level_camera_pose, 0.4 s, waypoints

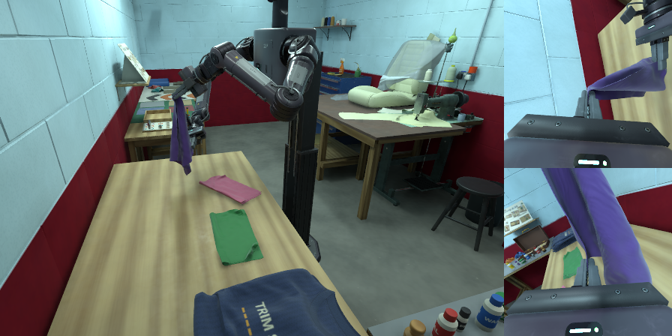R -274 447 1192, 7 22 -97, -94 33 0, 2. L -304 207 1137, -81 56 17, 55 83 -11, 2. Base. Camera 1463, 0 42 91, 100 0 0
R432612548507522403406533500002 L424552534419556517555583489002 B500500500

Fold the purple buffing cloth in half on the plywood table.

R430609552505531405402520501000 L426552531420558513557582491000
